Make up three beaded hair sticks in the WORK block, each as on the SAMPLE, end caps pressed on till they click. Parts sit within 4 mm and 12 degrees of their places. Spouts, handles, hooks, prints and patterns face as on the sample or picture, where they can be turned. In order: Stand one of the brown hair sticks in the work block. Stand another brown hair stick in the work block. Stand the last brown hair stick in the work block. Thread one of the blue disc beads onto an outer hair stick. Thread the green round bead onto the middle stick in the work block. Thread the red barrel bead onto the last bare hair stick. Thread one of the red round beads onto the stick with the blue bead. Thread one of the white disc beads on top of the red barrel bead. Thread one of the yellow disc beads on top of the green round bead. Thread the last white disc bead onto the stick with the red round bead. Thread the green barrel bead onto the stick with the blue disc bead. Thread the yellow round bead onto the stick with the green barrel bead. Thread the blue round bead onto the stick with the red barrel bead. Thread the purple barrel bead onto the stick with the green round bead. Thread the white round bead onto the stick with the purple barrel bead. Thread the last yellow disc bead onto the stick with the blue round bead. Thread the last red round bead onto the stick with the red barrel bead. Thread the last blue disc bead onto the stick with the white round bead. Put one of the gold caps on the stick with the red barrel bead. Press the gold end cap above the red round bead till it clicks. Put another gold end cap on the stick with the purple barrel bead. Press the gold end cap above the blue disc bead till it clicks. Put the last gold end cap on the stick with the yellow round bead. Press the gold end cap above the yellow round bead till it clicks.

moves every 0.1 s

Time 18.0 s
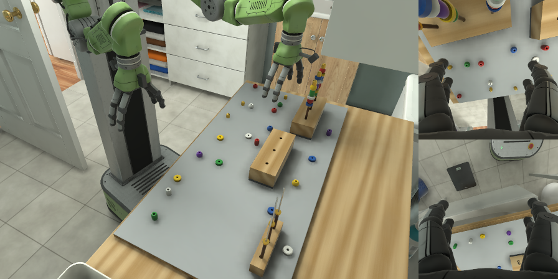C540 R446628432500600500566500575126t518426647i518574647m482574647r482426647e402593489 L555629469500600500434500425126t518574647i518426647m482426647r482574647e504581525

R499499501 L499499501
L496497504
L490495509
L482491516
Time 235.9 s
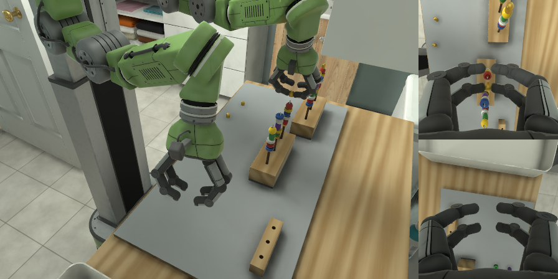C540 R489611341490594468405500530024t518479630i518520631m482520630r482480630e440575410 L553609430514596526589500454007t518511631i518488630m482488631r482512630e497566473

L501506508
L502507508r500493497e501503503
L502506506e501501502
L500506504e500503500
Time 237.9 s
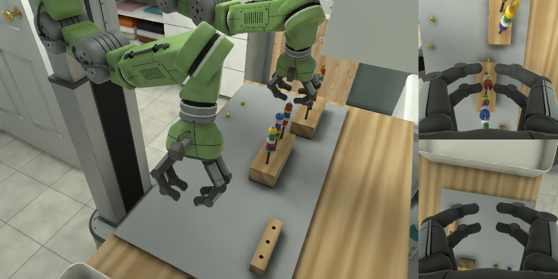C540 R489611341490594468405500530024t518479630i518520631m482520630r482480630e440575410 L553615433513596526589500454017t518516631i518483630m482484630r482516631e497569475

L503502507496499502500m500499500
L505503511493499503500
L507504514491499504500
L508506515490499505500
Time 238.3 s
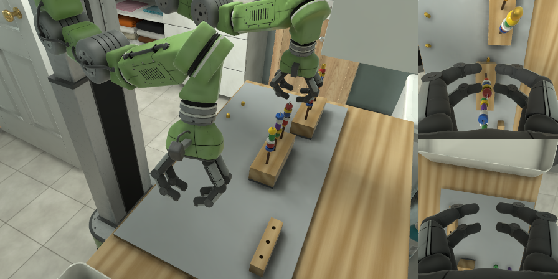C540 R489611341490594468405500530024t518479630i518520631m482520630r482480630e440575410 L556617437508598515589500455019t518517631i518482631m482483630r482517630e498572480

L508509514490499505500
L506513512491499505500
L505516510492499504500
L503522507494499503500
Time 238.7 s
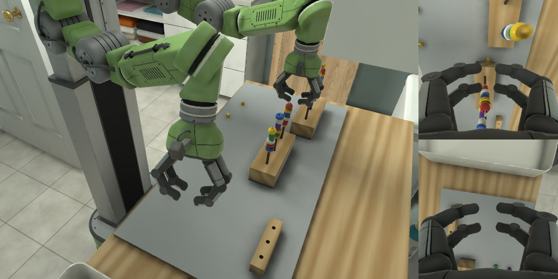C540 R489611341490594468405500530024t518479630i518520631m482520630r482480630e440575410 L559623441501600503590500456019t518517631i518482631m482483630r482517630e500578487

L501529504
L500533502499500500500
L499534502
L499532501
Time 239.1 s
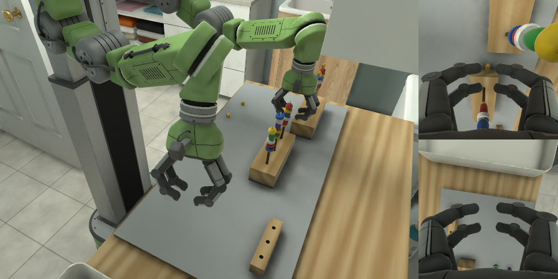C540 R489611341490594468405500530024t518479630i518520631m482520630r482480630e440575410 L559638441500600501590501457019t518517631i518482631m482483630r482517630e499586489

L499528501
L499519501
L499508501
hold
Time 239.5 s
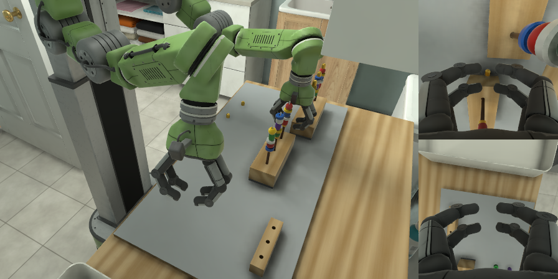C540 R489611341490594468405500530024t518479630i518520631m482520630r482480630e440575410 L559645441500600501590500457019t518517631i518482631m482483630r482517630e499589489

hold
hold
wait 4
L499505501500501500500
L499512500
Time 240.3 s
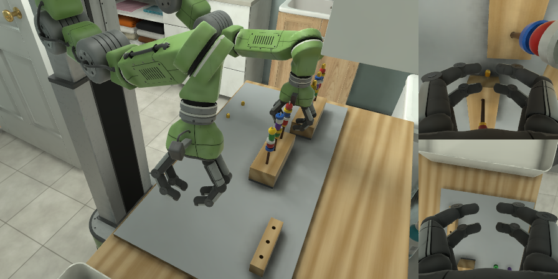C540 R489611341490594468405500530024t518479630i518520631m482520630r482480630e440575410 L559647441500600501590500456019t518517631i518482631m482483630r482517630e499590489

L499515500499501500500
L499516501
L500516502
L500515501
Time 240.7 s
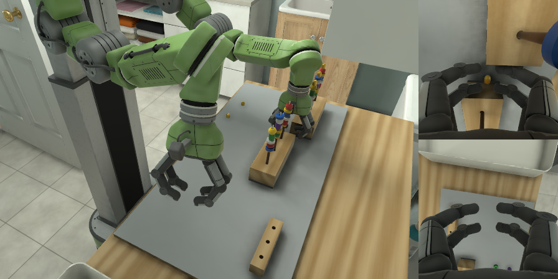C540 R489611341490594468405500530024t518479630i518520631m482520630r482480630e440575410 L559654441500600501589500455019t518517631i518482631m482483630r482517630e498592489

L499514501
L499512501
L499510501
L499508501
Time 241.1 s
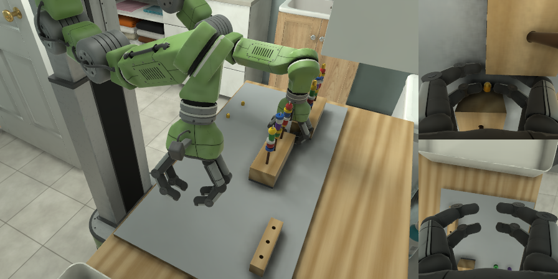C540 R489611341490594468405500530024t518479630i518520631m482520630r482480630e440575410 L559659441500600501589500455019t518517631i518482631m482483630r482517630e498593489

L499505501
hold
hold
Lt500497500i500503500m500503500r500497500
Lt500495500i500505500m500505500r500495500
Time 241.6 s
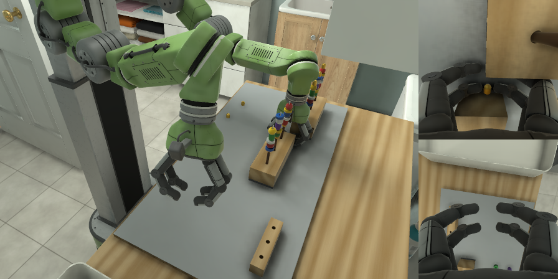C540 R489611341490594468405500530024t518479630i518520631m482520630r482480630e440575410 L559660441500600500589500455017t518517631i518483630m482483630r482517630e498593489

Lt500495500i500505500m500505500
Lt500498499i500504498m500504498r500497498
Lt500493495i500513492m500513492r500487492
Lt500488491i500520486m500521486r500479486
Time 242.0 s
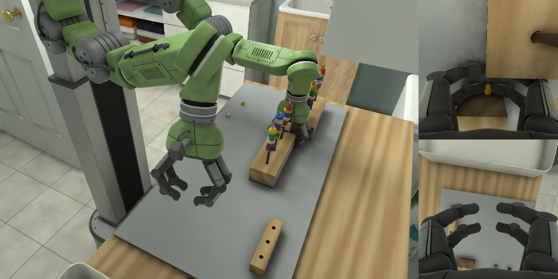C540 R489611341490594468405500530024t518479630i518520631m482520630r482480630e440575410 L559660441500600500589500455007t518512630i518488629m482487630r482513630e498593489

Lt500488492i500518488m500521486r500479486
Lt500494497i500509495m500517490r500483490
Lt500505505i500493505m500499502r500500502
Lm500499503r500501503
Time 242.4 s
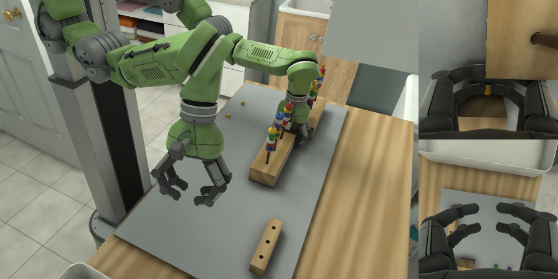C540 R489611341490594468405500530024t518479630i518520631m482520630r482480630e440575410 L559660441500600500589500455000t518507626i518495626m482489629r482511629e498593489

Lt500505503i500493504m500499502
Lt500502501
Lm500501500r500499500
Li500500501
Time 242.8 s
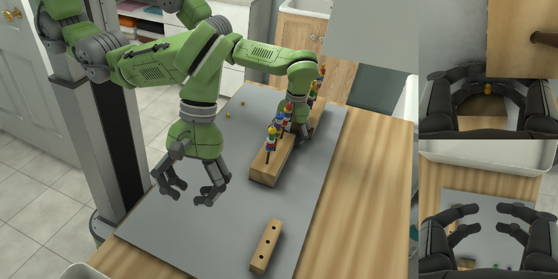C540 R489611341490594468405500530024t518479630i518520631m482520630r482480630e440575410 L559660441500600500589500455008t518512631i518488630m482487631r482513631e498593489

Lt500499500m500502500r500498500
Li500501500
Lr500498499
Lm500502499
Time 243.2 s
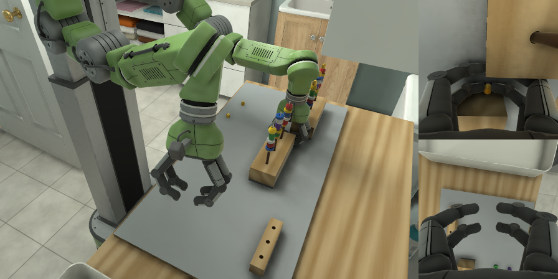C540 R489611341490594468405500530024t518479630i518520631m482520630r482480630e440575410 L559660441500600500589500455007t518511631i518489631m482487632r482513632e498593489

Lr500497499
Lm500503499
Lm500503499r500497499
hold
